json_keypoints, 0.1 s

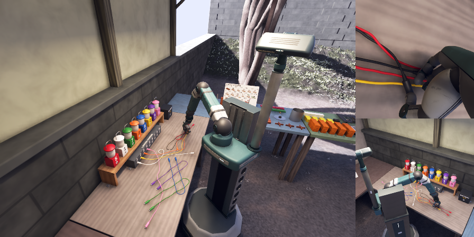R -77 -499 779, -7 41 -91, -1 -91 -41, 9, tips 17 29 106, 18 63 106, 6 43 74. Base. Camera 815 560 1752, -51 -70 -51, -82 58 2
{"arm": {"points": [-68.8, -548.2, 887.7, -76.9, -485.5, 784.6, -77.3, -512.0, 772.6], "thumb": [17.5, 29.0, 106.4], "index": [17.9, 62.8, 106.4], "middle": [6.5, 43.4, 73.9]}, "base": [0.0, 0.0, 0.000]}

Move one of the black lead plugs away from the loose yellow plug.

{"arm": {"points": [-67.7, -543.0, 875.3, -76.6, -478.9, 773.1, -76.7, -506.6, 760.3], "thumb": [17.5, 29.1, 106.3], "index": [17.2, 65.0, 107.6], "middle": [6.4, 43.5, 74.1]}, "base": [0.2, 0.0, 0.001]}
